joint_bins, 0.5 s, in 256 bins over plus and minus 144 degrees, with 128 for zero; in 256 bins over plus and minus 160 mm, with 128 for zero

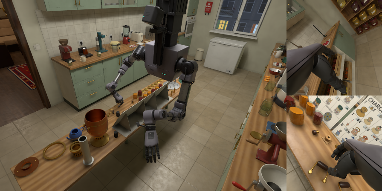R joints -40 50 95 78 -69 -123, 93 -474 73, 1 -11 -99, -39 91 -10, 33, tips 15 23 124, 23 71 125, 5 71 125, -11 40 66, -27 38 60. L joints 14 5 112 153 88 -158, 539 286 319, 4 25 -97, -83 -53 -17, 96, tips 15 12 123, 26 -105 124, 5 -106 125, -16 -106 122, -40 -102 103. Torso joints 610. Base. Camera 1031 596 1117, -66 -51 -55, -63 77 4

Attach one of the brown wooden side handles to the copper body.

127 127 126 127 130 124 88 128 128 128 128 128 128 128 128 128 128 128 128 128 128 128 128 128 128 128 128 128 255 128 128 128 128 128 128 128 128 128 128 128 128 128 128 128 128 128 128 128
